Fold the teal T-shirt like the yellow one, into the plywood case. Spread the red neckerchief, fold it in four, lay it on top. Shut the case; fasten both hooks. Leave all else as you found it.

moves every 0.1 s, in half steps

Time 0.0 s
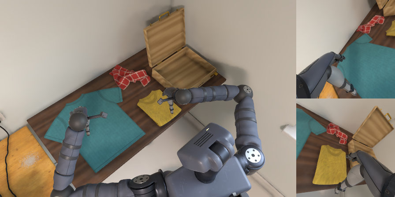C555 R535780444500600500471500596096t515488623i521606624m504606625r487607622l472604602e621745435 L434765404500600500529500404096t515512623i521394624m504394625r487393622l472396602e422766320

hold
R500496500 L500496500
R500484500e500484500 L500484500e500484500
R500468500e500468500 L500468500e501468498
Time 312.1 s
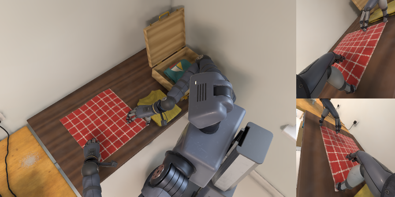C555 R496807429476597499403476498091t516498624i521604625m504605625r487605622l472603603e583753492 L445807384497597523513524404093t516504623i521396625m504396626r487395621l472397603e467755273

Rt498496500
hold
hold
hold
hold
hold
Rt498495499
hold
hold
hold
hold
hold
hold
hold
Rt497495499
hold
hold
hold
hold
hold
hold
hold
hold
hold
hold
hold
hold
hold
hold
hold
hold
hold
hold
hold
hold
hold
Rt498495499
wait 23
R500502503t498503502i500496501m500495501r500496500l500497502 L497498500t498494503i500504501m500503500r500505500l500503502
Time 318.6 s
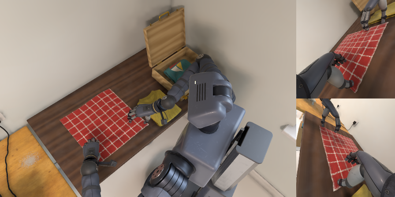C555 R496805430476597499403476498068t515509625i521591625m504592625r487592622l472594607e583752493 L444804384497597524513524404068t515491625i521409625m504407626r487409621l472406607e467754273

R499480502t500511499i500488500m500488500r500488500l500485502 L499480502t500489500i500512500m500511500r500513500l500515502
R498480503500502500500i500490500m500488500r500488500l500485501 L496480502i500510500m500512500r500512500l500516501
R495480507500504500500t500510500i500488500m500488500r500488500l500489500 L494480505t500490500i500511500m500512500r500511500l500511500
R490480515501506498500t500501500i500498500m500499500r500494500l500497500 L486478512500496500500t500501500i500504500m500505500r500503500l500503500
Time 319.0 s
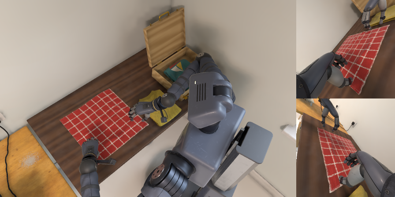C555 R495800430476597499403476499043t515519624i521577626m504577625r487577622l472577609e583750493 L444800384497597524513524404044t515481625i521422626m504422626r487425621l472423609e466752273

R482478522500510497500t501514498i500491499m500497499r500495500l500497500 L479476520498492499500t500492498i500507499m500503499r500503500l500503500
R474476531499516494500t500502500i500496500m500496500r500496500l500496500 L469476527496488499500t500498500i500504500m500504500r500502500l500503500
R468476539499520494500m500495500 L462478534494486498500t500491498i500506499m500504499
R461478546499522494500t500496501m500499500e469478505 L455478540494482498500t502479494i500513497m500508498
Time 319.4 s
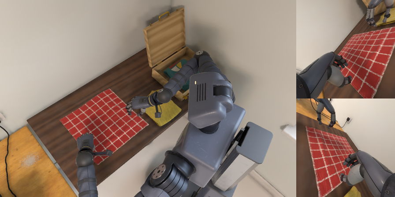C555 R490795437479598502403479510031t515525624i521570626m504572625r487571622l472573609e579748494 L437795390496598521521521405033t515476624i521429625m504427625r487429621l472426609e462755280

R459480549500524493500m500499500e465478505 L452478545494480498500t500497500i500502500m500501500
R456482552500526493500m500499500 L450482548494482498500t501490498i500506499m500504499
R455486554499526494500 L448488547493482500500t499513503i500494502m500499501
R458492554499526494500m500499500 L451492546494482498500
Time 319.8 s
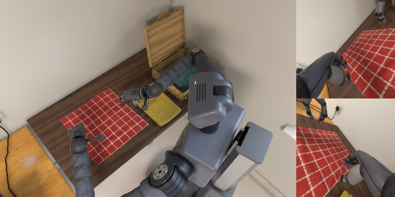C555 R481791449485599504406484529033t515523624i521570626m504571625r487571622l472573609e572744494 L426791400495599515535516408018t516466622i521435624m504431624r487429621l472427609e457759294

R460496550499526494500 L452496547496482499500
R456500552498528496500 L450500548496482499500
R454504556498528496500 L447504551496480499500
R452506559498530496500e462498491 L445506554495480497500
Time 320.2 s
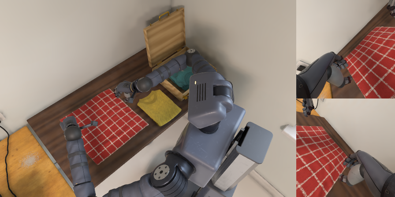C555 R471791460490599505413489548032t515523624i521570626m504570625r487571622l472573609e565745493 L414791410495599511548512413032t515477624i521430626m504430625r487429621l472427609e453760310

R453508560498530496500e459496489 L445508554495480497500
R456510557498530496500e460500487 L446508553496482499500
R458508554497528498500e461502485 L451510549497482500500
R462508547498524499500e466502486 L455510544498484499500
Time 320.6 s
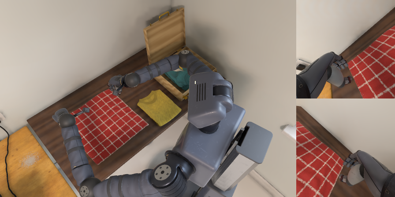C555 R461793473494600504426493567032t515523624i521570626m504570625r487571622l472573609e556744490 L403793422496600506560507421032t515477624i521430626m504430625r487429621l472427609e451759327

R467510540500518497500 L461510539498488499500
R473512532500512497500 L469512530499492502500
R480512525500508500500 L478512524499494502500
R486514517 L486512517
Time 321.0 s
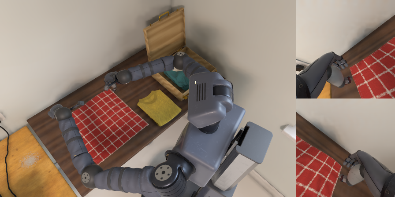C555 R455796481496600504433495574032t515523624i521570626m504570625r487571622l472573609e550745487 L395795429497600505566506425032t515477624i521430626m504430625r487429621l472427609e451756338

R491514513500502500500 L489514512
R492516509 L492516509
R494516505 L494516505
R498516503 L498516503
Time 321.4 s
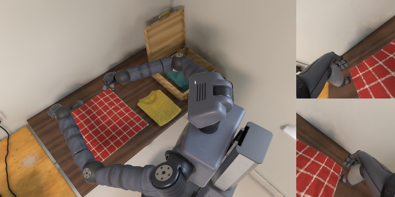C555 R453799483496600504434495575032t515523624i521570626m504570625r487571622l472573609e549746486 L393799431496600505566506425032t515477624i521430626m504430625r487429621l472427609e452756342

R499514502 L498514503
R499508502
L500502500
hold
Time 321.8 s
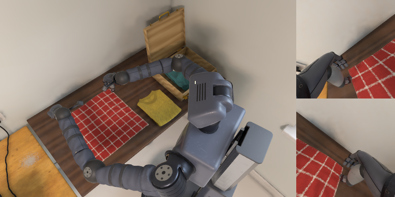C555 R453801483496600504434495575032t515523624i521570626m504570625r487571622l472573609e549747486 L393801432496600505566506425032t515477624i521430626m504430625r487429621l472427609e453756343

hold
R500514497 L501514498
R500528497 L501530498
R497534498 L503538500498500499500
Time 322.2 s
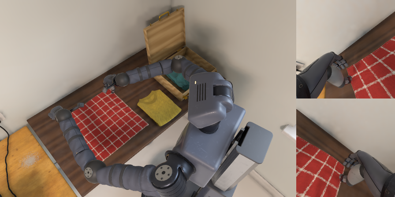C555 R453805483496600504434495575032t515523624i521570626m504570625r487571622l472573609e549749485 L393805431496600504566506425032t515477624i521430626m504430625r487429621l472427609e453758343

R497530498 L503534500
R500518497 L503518500
hold
L500500500
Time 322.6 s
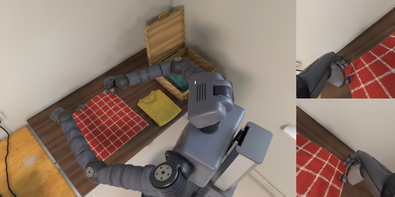C555 R452809483496600504434495575032t515523624i521570626m504570625r487571622l472573609e548751484 L394808431497600504566505425032t515477624i521430626m504430625r487429621l472427609e454759344

hold
L500500500
hold
R500502500 L500502500
R500504500 L500504500
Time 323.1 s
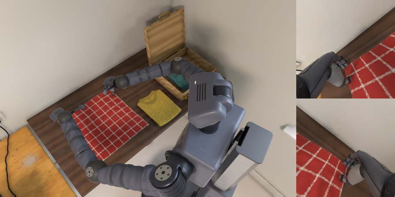C555 R452809483496600504434495575032t515523624i521570626m504570625r487571622l472573609e548751484 L394809431497600504566505425032t515477624i521430626m504430625r487429621l472427609e455759344

R500508500 L500504500
R500508500
R500508500 L500502500
L500506500
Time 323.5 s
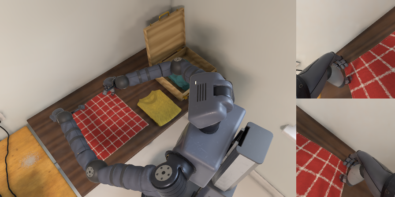C555 R452809483496600504434494575033t515523624i521570626m504570625r487571622l472573609e548751484 L394809431497600504566505425032t515477624i521430626m504430625r487429621l472427609e455759344

L499508502
hold
R500510500 L500508500
hold
Lt501499501
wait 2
Lt501500500
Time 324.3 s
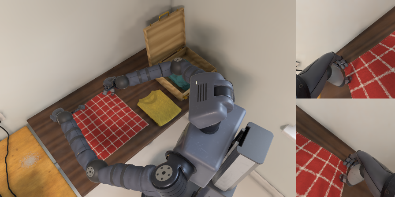C555 R452809483496600504434495575032t515523624i521570626m504570625r487571622l472573609e548751483 L394809431497600504566505425031t514476625i521430626m504430625r487429621l472427609e455759344

Rt500504500i500495499m500496500r500495500l501496500 Lt501495500i500505500m500504500r500504500l500504500
R503510500i500494500m500495500r500494500l501495500 Lt501494500i500506500m500505500l500505500
R504510498m500495500r500494500l500495500 L501508498i500506500m500505500r500505500l501505500
R503510500t500504500i500496500m500495500r500494500l500495500 L502508497t500493499i500506499m500505500r500505500l501506500
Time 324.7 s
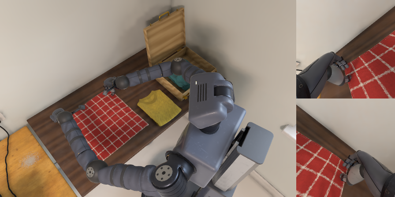C555 R452809482496600504434495575024t515526624i521565626m504565625r487565622l472567610e548752484 L394809431497600504566505425022t515473625i521436626m504435625r487434621l472432609e455759344

R503510500t500504500i500494500m500495500r500494500l500495500 L502508497t500494499i500506499m500505500l500506500
R504510498i500494500m500495500r500494500l500494500 L502508497t500494500i500506500m500505500r500505500l500505500
R504510498t501504500i500495500m500495500r500494500l500494500 L502508497m500505500r500505500l500505500
R504508498t501504500i500494500m500495500r500494500l500494500 L501508496t500495500i500504500m500505500r500505500l500506500
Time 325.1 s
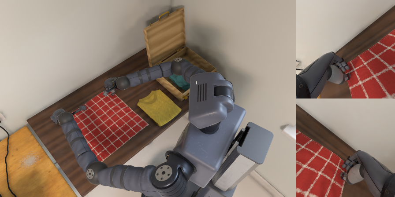C555 R453809481496600504434494575014t515530624i521558626m504559625r487557622l472560610e549752484 L395809430496600504566505425011t514467625i521443626m504441625r487440621l472439609e455760343

R504508498t500504500i500494500m500495500r500494500l500494500 L501508496t501494500i500505500m500505500r500505500l500506500
R504510498t500504500i500494500m500495500r500494500l500494500 L501508496t501494500i500505500m500505500r500505500l500506500
R504510498t500504500i500493499m500495500r500494500l500494500 L502508494t500494500i500505500m500505500r500505500l500506500
R504510498t500504500i500494499m500495500r500494499l500494500 L502508497t500493499i500506499m500505500r500505500l500506500
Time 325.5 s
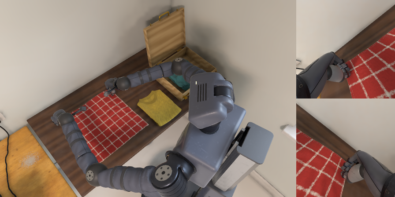C555 R454810480496600504434494575003t515535624i521551626m504553625r487550622l472553610e549752484 L396809429497600504566505425000t515462625i521448626m504447625r487446622l472446610e455761341

R504510498t500504501i500495499m500495500l501495500 L502508497t500492500i500506499m500505500r500505500l500506500
Rt500504500i500497499m500495500 Lt500492499m500505500r500505500
Rt500505500m500495500 L498510499m500504500r500505500
Rt500506500 Lt501492497i499505498m500502499
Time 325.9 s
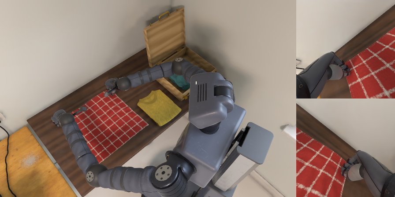C555 R454809480496600504434494575000t515538625i521549625m504547626r487547621l473549610e550752484 L396809429496600504566506425000t515459626i521450625m504452626r487452622l472451610e455761340

Rt500506500 Lt502478492i498512495m501506497
Rt500507499 Lt504464484i498519491m501510495
Rt500508499 Lt506456477i498523488m502512494
Rt502517493i499492497m500496497 Lm502511494
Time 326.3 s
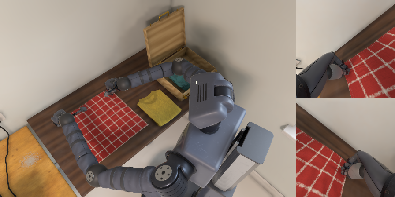C555 R454809480496600504434494575000t514540626i521550625m504547626r487547621l473549610e550752484 L396810429496600504566506425000t513454624i521451625m502454625r487453622l472451610e455761340

Rt504531485i498484493m501492495 Lm503510494
Rt506540476i497478489m502489493
Rt506537478
hold
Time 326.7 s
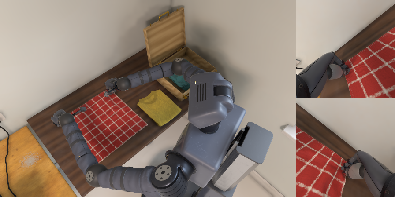C555 R454810480496600504434494575000t514548623i522550626m503545624r487547621l473549610e550752484 L396810429496600504566506425000t513453624i521450625m503454625r487453622l472451610e455761340

hold
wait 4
R502500497 L501500498
R505492496500500500500 L503492495500498500500
R505482496502500501500 L505482493502498501500
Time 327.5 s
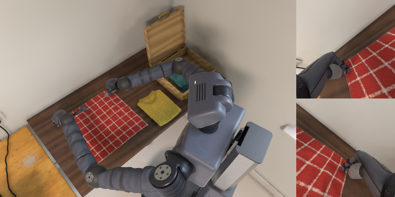C555 R455809480496600504434494575000t514548623i522550626m503545624r487547621l473549610e550752484 L396809428496600504567506426000t513453624i521450625m503453625r487453622l472451610e455762339

R505476493 L505474493
R506474492502498501500t506532481 L505474493502500501500
R507476493503498502500 L506476495503500502500
R506478495t501495502i499500500m501505501r500504500l500504500 L506480495t502504500i500499500m501496500r500496500l501496500
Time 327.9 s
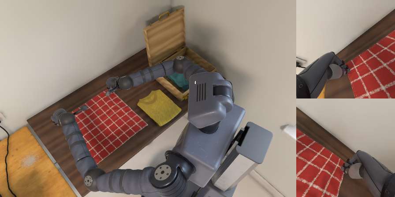C555 R456803479494600506433492574000t514548623i522551626m503545624r487547621l473549610e551751486 L398803427495600506567508426000t513453624i521450626m503453625r487453622l472451610e454761336

R503482495t501494501i500501500 L503482495t501505500
Rm501505501 L501488498i501500500m500496500
R500498500t500499499i500498499m500503501 Lt500498498i500503499m500499500
hold
Rt501504499i500501500
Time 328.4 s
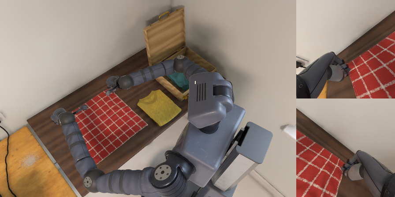C555 R456801478494600506433492574000t513541624i522549625m503550625r487551621l473553610e552750486 L398801427495600506567508426000t514457624i522449626m503450625r487449622l473447610e453761335

Ri500501500m500499499 Lt501496499m500501500
hold
Rt501503499
hold
hold
Ri501501500 Lt500497499
hold
hold
Rt501503498
hold
Rt500504498
Lt501497499
hold
Rt501504499
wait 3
Ri500502501
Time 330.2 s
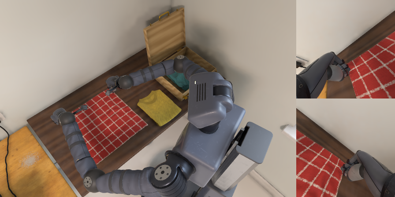C555 R456802478494600506433492574000t513541623i522548625m503550625r487551621l473553610e552750486 L398801427495600506567508426000t514457624i522449626m503450626r487449622l473447610e453761335

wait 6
Lt501496499
hold
hold
Lt501497499
Ri500499499
Rt501504499
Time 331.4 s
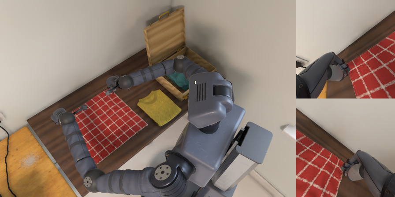C555 R456802478494600506433492574000t513542623i522550626m503550625r487551621l473553610e552750486 L398801427495600506567508426000t514457624i522449626m503450626r487449622l473447610e453761335

hold
hold
Rt501504499
hold
Ri500501500
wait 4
Ri500502501
Rt501503499
hold
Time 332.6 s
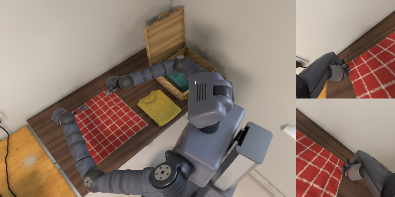C555 R456802478494600506433492574000t513542623i522550626m503550625r487551621l473553610e552750486 L398801427495600506567508426000t514457624i522449626m503450626r487449622l473447610e453761335

hold
hold
Rt500503499
hold
Ri500499500
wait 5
Rt500503499
Ri499498499
hold
hold
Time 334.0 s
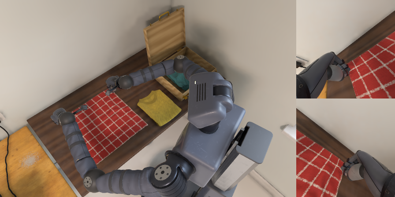C555 R456802478494600506433492574000t513543623i522551626m503550625r487551621l473553610e552750486 L398801427495600506567508426000t514457624i522449626m503450626r487449622l473447610e453761335

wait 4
Rt501504500
hold
hold
Rt500503499
hold
hold
R500500500 L500500500
R499502502t500498500i500502501m500503501r500505501l499504500 L499502502t501501500i500498500m500497500r500496501l499496500
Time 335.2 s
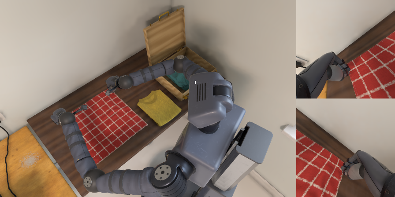C555 R456802478494600506433492574000t513543624i522551626m503551625r487551621l473553610e552750486 L398802427495600506567508426000t514457624i522449626m503450626r487449622l473447610e453761335

Rt500484501i501514502m500512501r500516502l498513501 L498502503t500515501i501487502m499484502r500484501l498484501
R498502503500500497500t500473501i502525501m499523502r499527501l499524501 L498502503t500526501i502475501m500476501r499473501l498476501
R496502502t500472500i499525499m501523500r501521500l500524500 L499502504498500499500t500527500i500475500m501474500r501478500l500477500
R496502502t501482499i499518497m501515499 L499504504t501518499i498482498m501484498r501489499l501488499
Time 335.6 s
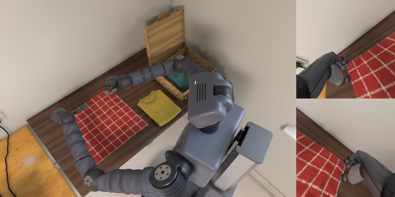C555 R456802479496600506433493574036t513521625i523572628m503571627r487574623l471575611e551750486 L397802427495600505567507426036t514479625i524427627m503428627r487425623l471425611e453761336

R498504503498500499500m501509498r501507499l501508498 L498504503i497492498r501494499l502492498
R498504503t501498500m500505499 L496504502498500499500r500496499l501496499
R498504503498502499500 L498504503t500501500
R498504503 L498504503
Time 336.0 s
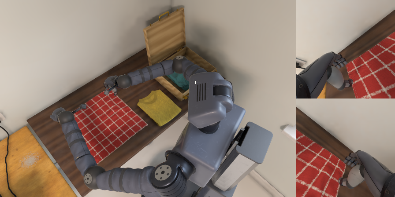C555 R455803479496600505434494575053t514513624i522581626m504580625r488581622l472582609e550750485 L397803428496600504567506426052t515487624i521419625m504420625r488420622l472418609e454760338

R498504503t501500500i499499500 L497504505498502499500
R496504502498500499500 L497502505
R497504505 L497502505
R497502505 L498504503
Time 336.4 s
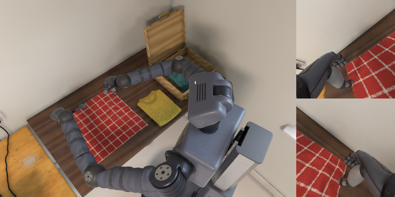C555 R454804480497600504434495575052t515513624i521580626m504580625r488581622l472583609e550750485 L396804429497600504566505425052t515487624i521419625m504420625r488419621l472417609e454760340

L498504503498500499500
R497502500498500499500
L498502503
R499502502
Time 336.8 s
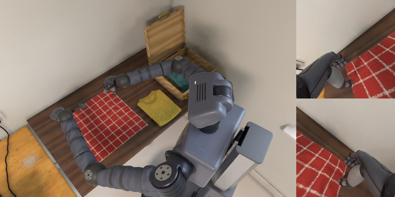C555 R454805481498600503434496575052t515513624i521580626m504580625r488581622l472583609e549750485 L395805430497600503566504425052t515487624i521419625m504420625r488419621l472417609e454759341

hold
hold
hold
R500508500498500499500 L499506502500498497500
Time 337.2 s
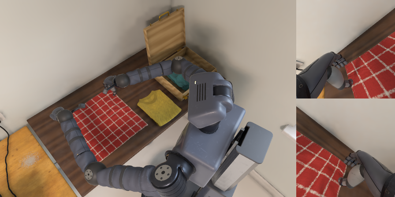C555 R454805481498600503434496575052t515513624i521580626m504580625r488581622l472583609e549750484 L395805430497600503566504425052t515487624i521419625m504420625r488419621l472417609e454759341

R500514503 L499514502498498496500
R500518503498500499500 L498516503
R502516504498500499500 L499516502498500499500
hold
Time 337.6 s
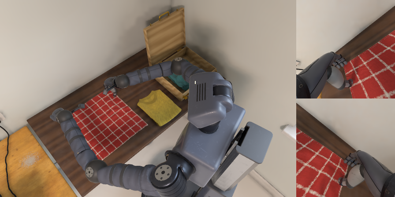C555 R454808481499600502434498575052t515513624i521580626m504580625r488581622l472583609e549752484 L395809430499600501567501426052t515487624i521419625m504420625r488419621l472417609e454759344

R502502501 L500502500
hold
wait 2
R500502500 L502502501
R500506500 L502504501
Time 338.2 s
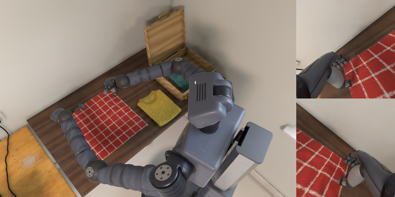C555 R454809481499600502434498575052t515513624i521580626m504580625r488581622l472583609e549752484 L395809431499600502567502426052t515487624i521419625m504420625r488419621l472417609e455759344

R498508499 L500504500
R500508500 L498504499
R500506500 L500506500
R502508501 L500508500
